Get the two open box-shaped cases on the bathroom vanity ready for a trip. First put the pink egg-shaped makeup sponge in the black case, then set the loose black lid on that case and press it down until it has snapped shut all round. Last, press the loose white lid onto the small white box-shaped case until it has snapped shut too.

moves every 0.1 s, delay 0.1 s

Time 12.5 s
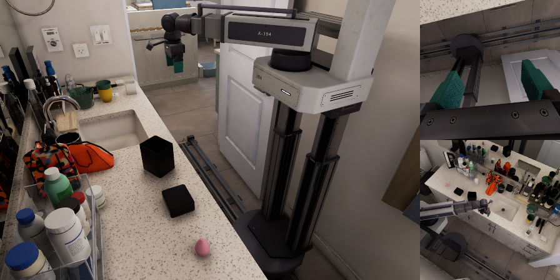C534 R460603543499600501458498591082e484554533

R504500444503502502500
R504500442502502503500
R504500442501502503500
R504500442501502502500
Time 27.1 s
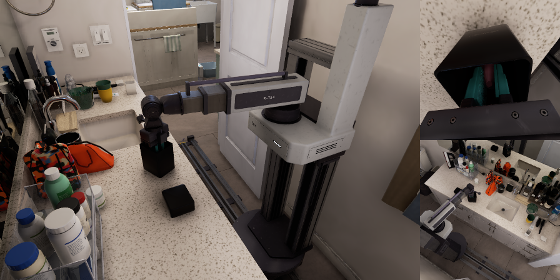C534 R449656460500600500561500579016e473608467

hold
R500499500
hold
hold
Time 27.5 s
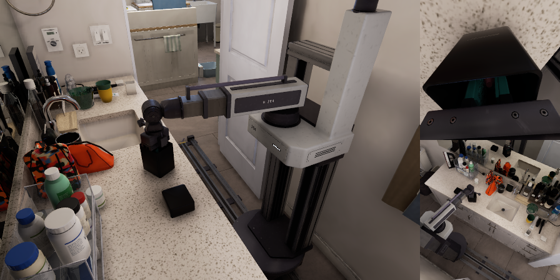C534 R449659460500600500561500579016e473610467

R500501500500500500520
hold
hold
hold
hold
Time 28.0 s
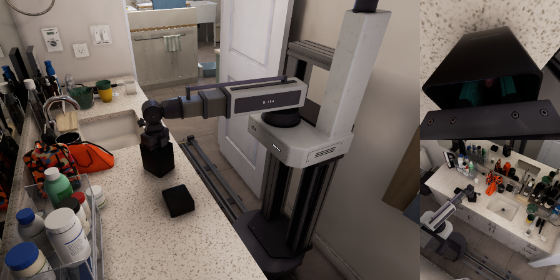C534 R449659460500600500561500579036e473611467

hold
hold
hold
hold
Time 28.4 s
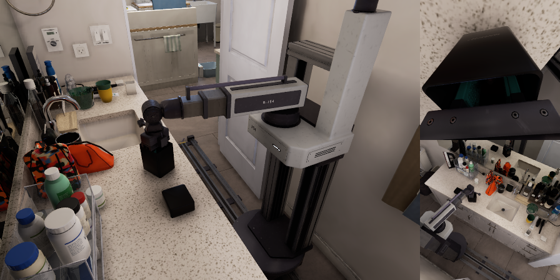C534 R449659460500600500561500579036e473611467

hold
hold
R500499500
R500494500e499494500
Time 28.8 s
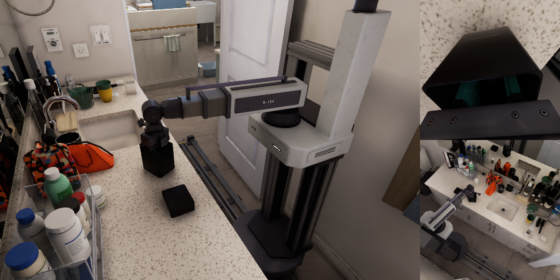C534 R449659460500600500561500579036e473611467

R500485500e499485500
R500476500e499478500
R500471500e499475500
R500469500e499475500
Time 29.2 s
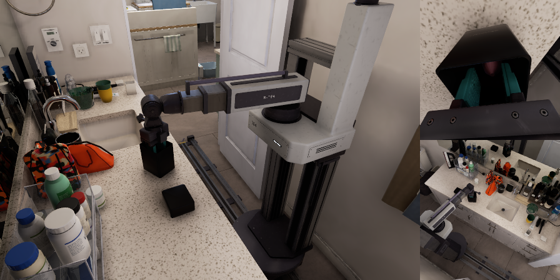C534 R449652460500600500561500579036e473603467

R500470500e499476500
R500472500e499476500
R500478500e499478500
R500487500
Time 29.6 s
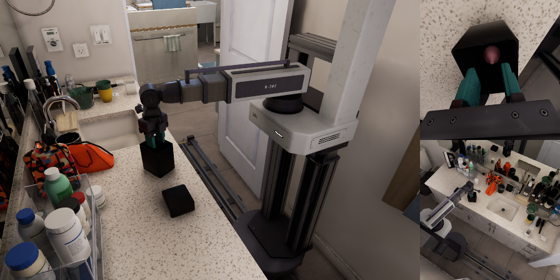C534 R449642460500600500561500579036e473593467

hold
hold
R505501489502503500540
R511500478504507500540
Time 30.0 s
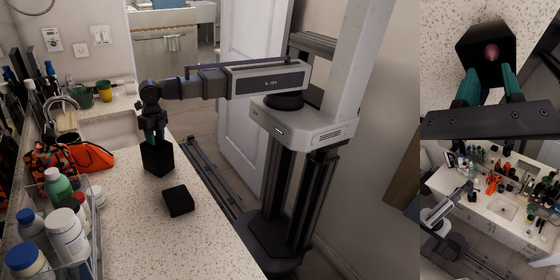C534 R450641459500600501562500578036e474592466

R518500466507510501540
R521499460509512503540
R522498456509512504540
R523498455508513505537
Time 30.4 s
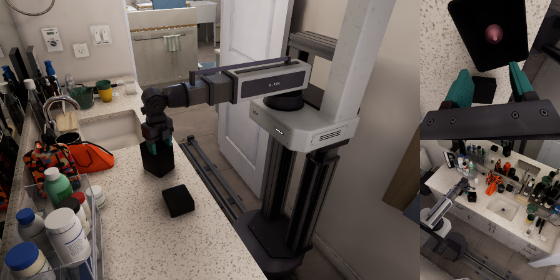C534 R457641444497599512574494567066e481592449

R523497455508513506500
R523497456508513507500
R522496456507512508500
R521497456506511509500
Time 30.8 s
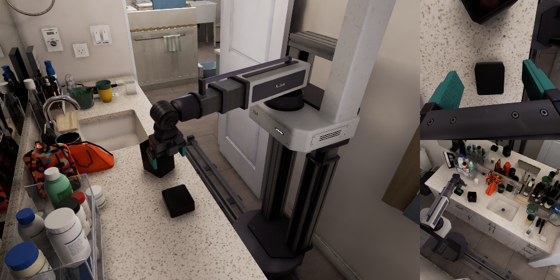C534 R465640428492597523584494554094e488592435

R518497463504509508500
R513497473503507506500
R507498486
hold
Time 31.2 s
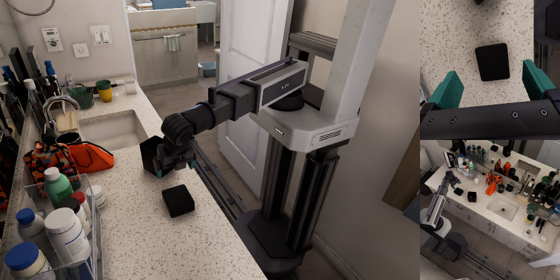C534 R472638414485594531590500543094e497592417

hold
hold
hold
hold
R500504500e500504500
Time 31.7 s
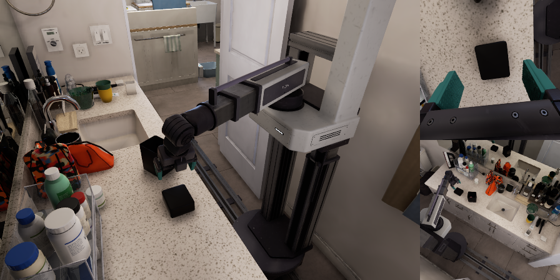C534 R472638414485594530590500544094e496592418

R500512500e500512500
R500521500e500520501
R500528500e499524502
R500532500e499525503
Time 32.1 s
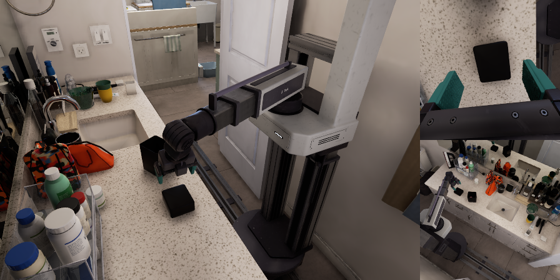C534 R472644414485594530590500544094e496596418

R500530500e499524502
R500530500e499524501
R500529500e500524501
R500527500e500524500
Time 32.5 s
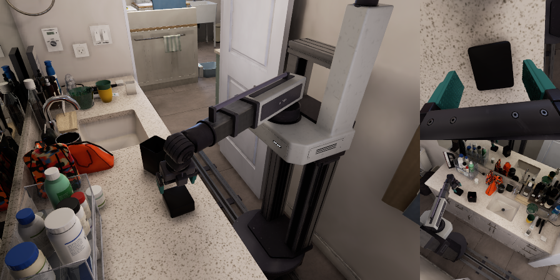C534 R472655414486595529590500544094e496609418

R500521500e501521498
hold
hold
hold
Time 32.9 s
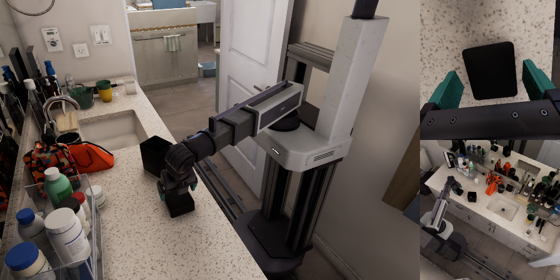C534 R472661414485594530590500544094e496615418

hold
hold
R500501500
R500506500e500506500
R500514500e500514500
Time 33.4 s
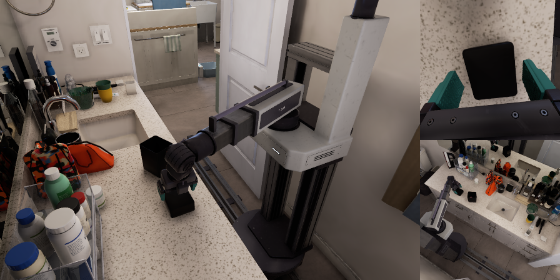C534 R472661414485594530590500544094e496615418

R500522500e500521501
R500524500e500524500
R500521500e500521500
R500513500e500513500
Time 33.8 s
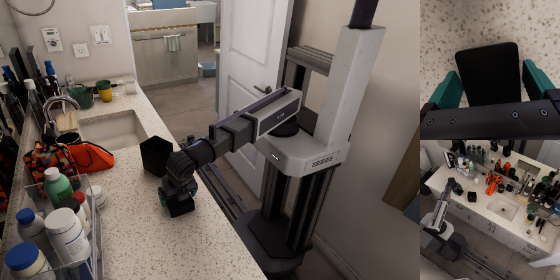C534 R472669414485594530590500544094e496622418

hold
hold
R500499500500500500479
hold
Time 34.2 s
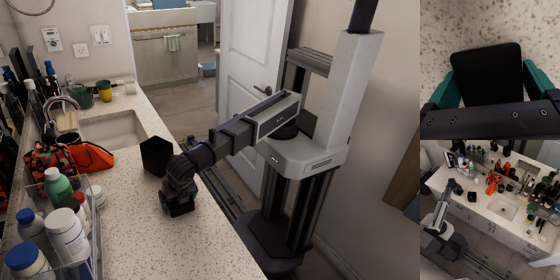C534 R472671414485594530590500544094e496625418

hold
hold
hold
hold
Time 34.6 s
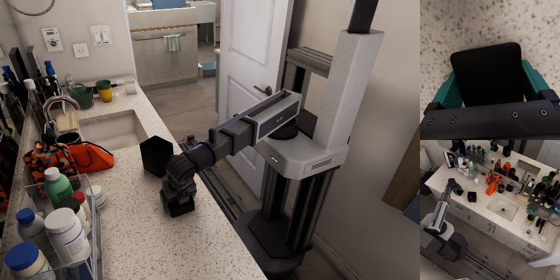C534 R472671414485594530590500544085e496625418

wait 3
R500496500e500496500
R500489500e500489500
R500481500e500481500
R500474500e500477499
R500469500e501476498
